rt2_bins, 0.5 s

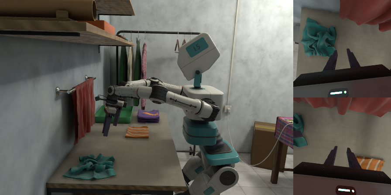R 596 -30 858, 21 -1 -98, -4 -100 0, 40. L 634 165 859, 20 7 -98, 31 -95 0, 40. Base. Camera 398 1457 1349, 0 -98 -20, -100 0 3

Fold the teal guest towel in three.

0 128 129 128 128 128 128 175 128 128 128 128 128 128 176 128 128 155
